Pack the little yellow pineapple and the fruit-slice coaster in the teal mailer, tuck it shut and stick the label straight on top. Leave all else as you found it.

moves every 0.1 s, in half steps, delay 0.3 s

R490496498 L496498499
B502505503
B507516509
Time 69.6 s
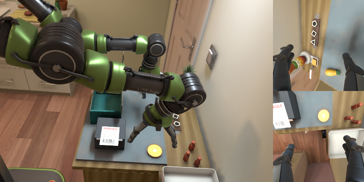C538 R523645369500600500600500500126t500425646i512574647m488574647e461558354 L536656449548588500412548500126t500575645i512426647m488426647e438593448

B511527515
B512530516
L503504515 B509521512
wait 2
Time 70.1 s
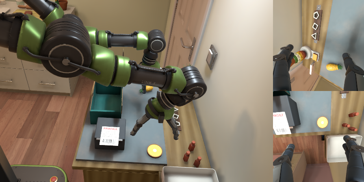C538 R527645383500600500600500504126t500425646i512574647m488574647e466558367 L537656464548588502412548497126t500575645i512426647m488426647e440593461

hold
hold
hold
hold
hold
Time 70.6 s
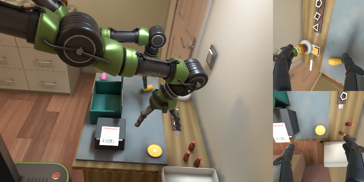C538 R529645385500600501600500505126t500425646i512574647m488574647e467558369 L537655466548588503412548497126t500575645i512426647m488426647e440594463

hold
hold
hold
hold
hold
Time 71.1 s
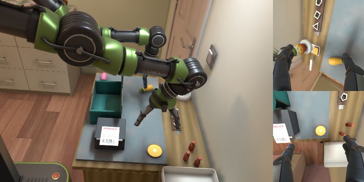C538 R529645389499600500600501505126t500425646i512574647m488574647e467558370 L538657469547588502412548496126t500575645i512426647m488426647e440593464

R500522502502500490500t500507500i500493500m500493500e477546494 L496502507496486501500t500492500i500508500m500508500
R507546506505502479500t500512500i500488500m500488500e459590490 L493504513489470502500t500488500i500512500m500512500
R505564503507504471500t500511500i500489500m500489500 L490506516487460503500t500488500i500512500m500512500
R502560500507508469500t500511499i500490499m500490499 L489506514485458503500t500489500i500511500m500511500
R497542497505520479500t500510500i500490500m500490500 L489506512485458501500t500489500i500511500m500511500
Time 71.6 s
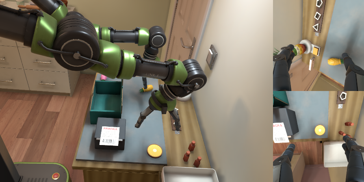C538 R530649388505600501600495504119t500431646i512567647m488567647e464566369 L538657469547588504413547488118t500569646i512433647m488433647e440593464

R497524497505532489500t500506501i500496501m500496501 L489506512485458501500t500489500i500511500m500511500
R498510500505542497500t500502500i500498500m500498500 L491506512487460501500t500489500i500511500m500511500
R498510500504544501500t500505500i500496500m500496500 L490508514487460503500t500489500i500511500m500511500
R498506500504544501500t500516500i500487500m500487500 L490508514485458503500t500489500i500511500m500511500
R498506500504542501500t500499500i500501500m500501500 L490506516485458503500t500489500i500511500m500511500
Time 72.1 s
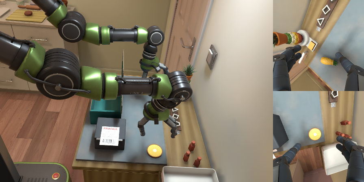C538 R531658388519598503598481490095t500444646i512556647m488556647e455581367 L536658472544589508420543458088t500553646i512448647m488448647e439594466

R496504499506542501500t500509500i500493500m500493500 L489506514485458503500t500497500i500502500m500502500
R496506499505542503500t500493499i500504499m500504499 L490504514487460501500t500488498i500509499m500509499
R496506499505544503500 L490506514487458501500t500498500i500502500m500502500
R496506499505544503500 L490506514487458501500t500489498i500509499m500509499
R497506497504544501500 L490506514485458503500t500502500i500501500m500501500
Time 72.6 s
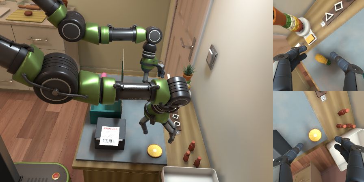C538 R531660388518598500589483457081t500451646i512550647m488550647e453583365 L534660475539592512438535430063t500540646i512460647m488460647e438595469

R499504498504542501500 L490506514485460503500t500502500
R496504499504542501500 L490506514485460503500i500498500m500498500
R496504499506542501500 L489506514485460501500i500498500m500498500
R496506499505542503500 L490506514487458501500
R499506498505542503500 L490506514487458501500
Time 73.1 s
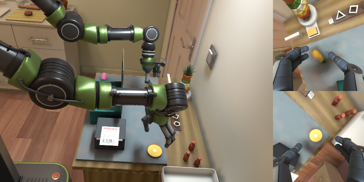C538 R531662388515599497569487429089t500446645i512552646m488552646e451586363 L533662479533594514463526411053t500536645i512466646m488466646e436596471

R498506500503544503500 L491506512487458501500
R499506498504544501500 L490506514485458501500
R498506500506542501500 L490506514485458503500
R497506497505542503500 L490506516485458503500
R498504500505542503500 L490508514487460503500
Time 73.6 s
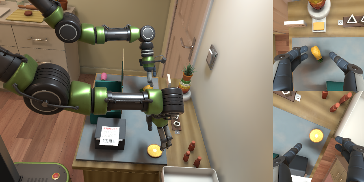C538 R531663388511599495542491410089t500446645i512552646m488552646e448590361 L531664482527595513494515401055t500537645i512464646m488464646e433598473

R498506500503544503500 L490508514487460501500
R499506498504544501500 L490506514487460501500
R499506498504542501500 L490504514487462501500
R497506497503542503500 L492502508492472500500
R498504500503542503500
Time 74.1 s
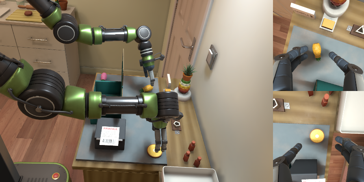C538 R531665388507600496510495401089t500446645i512552646m488552646e444593360 L529666486521597510526505404056t500537645i512464646m488464646e429600474

R498504500504544501500
R499506498504544501500 L499498498500500500500
R499506498506542501500 L499498498
R499506498505542503500
R498506500503542503500
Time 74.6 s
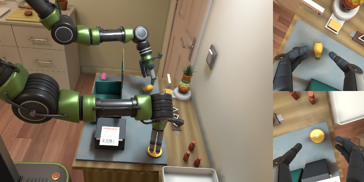C538 R531667388504600496476497403089t500446645i512552646m488552646e440597359 L528667487519598509541500409056t500537645i512464646m488464646e427602475

R498506500504542501500
R498506500504542501500
R496506499504540501500
R498502500502528500500
L498498500
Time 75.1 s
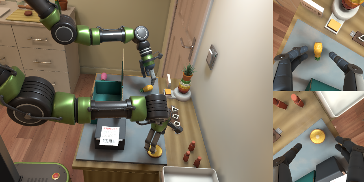C538 R532669388501600499445500416089t500446645i512552646m488552646e437600359 L528667487519598509541500409056t500537645i512464646m488464646e427602475

R499498498500504500500
hold
hold
hold
hold
R496498499 L496496499
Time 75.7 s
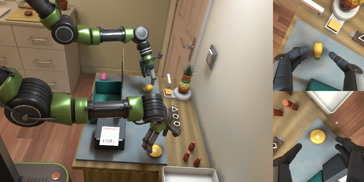C538 R532669388500600500433500426089t500446645i512552646m488552646e435601359 L528667487519598509541500409056t500537645i512464646m488464646e427602475

R494496499 L494496499
hold
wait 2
R496524499 L498498500
R496548499t500504500i500497500m500497500
R494558499t500506500i500495500m500495500
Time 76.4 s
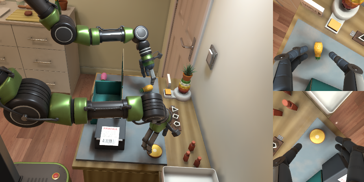C538 R531669388500600500433500426089t500446645i512552646m488552646e434602359 L528667487519598509541500409056t500537645i512464646m488464646e427602475

R496552499t500503500i500497500m500497500
R496546499t500507500i500494500m500494500
R497542497t500499500i500500501m500500501
R497528497t500499500
Ri500502500m500502500
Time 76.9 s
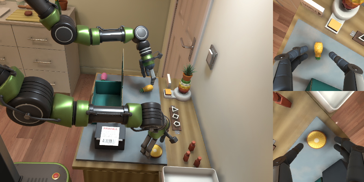C538 R531679388500600500433500426082t500450645i512549646m488549646e436600360 L528667487519598509541500409056t500537645i512464646m488464646e427602475

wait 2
Rt500504500i500496500m500496500
Rt500512500i500488500m500488500
Rt500512500i500488500m500488500
Rt500501500i500499500m500499500
Rt500505500i500497500m500496500
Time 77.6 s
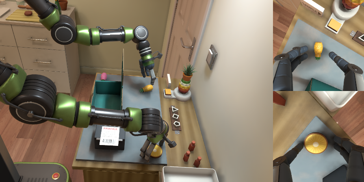C538 R531684387500600500433500426079t500452645i512547647m488547647e438599360 L528667487519598509541500409056t500537645i512464646m488464646e427602475

Rt500508499i500494499m500494499
Rt500512498i500491499m500491499
hold
Rt500509499i500492500m500492500
Ri500491499
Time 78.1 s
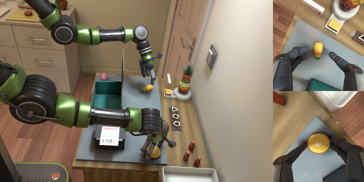C538 R531684388500600500433500426058t500463645i512538646m488538646e438599360 L528667487519598509541500409056t500537645i512464646m488464646e427602475

Rm500492499
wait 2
R496480499 L496498499
R492460498500498498500 L495496497500502500500
R481442493501494496500
R464436485503490497500t500496501i500502501m500503501
R442428478503488495500 L496498499
R438436477503490497500m500504501
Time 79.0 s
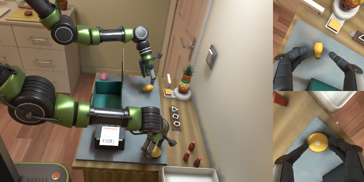C538 R531681388501600500433501426047t500468645i512532646m488532646e436600360 L528667487519598509541500409056t500537645i512464646m488464646e427602475

R454462485500494498500
R481484493i500501500
Ri500501500
hold
hold
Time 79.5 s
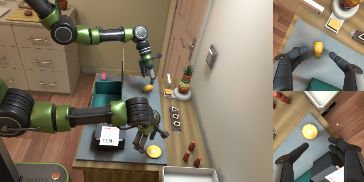C538 R521668384504600502439504421053t500465646i512534647m488534647e422609356 L527666487519598508540500408056t500537645i512464646m488464646e427602475

hold
hold
R500500500t500494500i500506500m500506500
R506504501500502500500t500486500i500514500m500514500
R512506503t500482500i500518500m500518500
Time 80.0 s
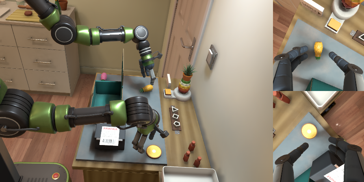C538 R520668384504600502439504421053t500464646i512535647m488534647e422609356 L527667487519598508540500408056t500537645i512464646m488464646e427602475

R514510503500504502500
R517512506
R521512507500504502500
R523514508500504502500i500501500
R525514508498506501500
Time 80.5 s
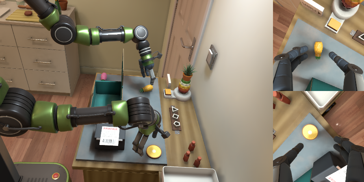C538 R523669385503600502437503422087t500447646i512552647m488551647e425607357 L527667487519598508540500408056t500537645i512464646m488464646e427602475

R523514508498506501500
R521510507
R517510506500504500500
R512512503
R508514502500504502500
